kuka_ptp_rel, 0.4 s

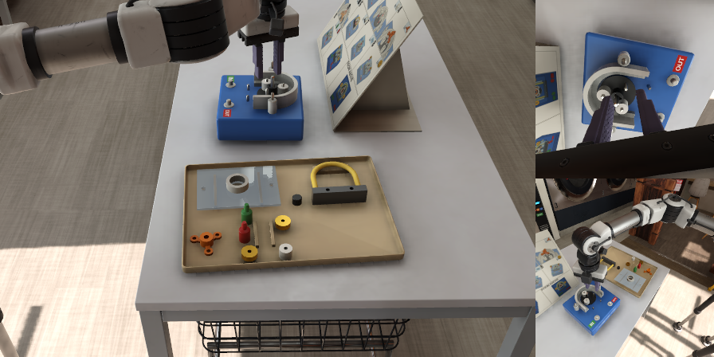R joints 10 98 -99 78 -80 83 -35, 773 286 136, 0 0 -100, -98 -19 0, 30. Torso joints 592. Base. Camera 534 -769 750, 17 75 -64, 98 -22 0

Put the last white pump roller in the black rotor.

PTP_REL {A1 14.04, A2 0.00, A3 0.79, A4 12.49, A5 -1.49, A6 -1.46, A7 2.19}
GRIP(37.1)
SET_torso({t1 2.0})
